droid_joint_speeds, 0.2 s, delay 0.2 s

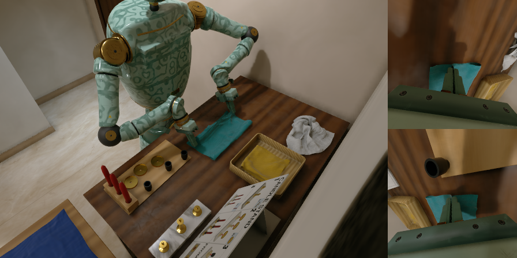R joints 38 37 -73 126 47 -107 21, 386 -119 37, 47 5 -88, -88 1 -47, 2. L joints 69 48 -107 130 47 -93 36, 386 183 38, 48 1 -88, 88 0 48, 2. Torso joints 314. Base. Camera 897 -651 897, -48 50 -72, 74 67 -2

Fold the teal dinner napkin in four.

[-0.07, 0.03, -0.08, 0.01, -0.27, 0.11, 0.01, 1.00, -0.12, -0.01, -0.05, -0.02, -0.27, 0.00, 0.08, 1.00, 0.000, 0.000, 0.000, 0.00]
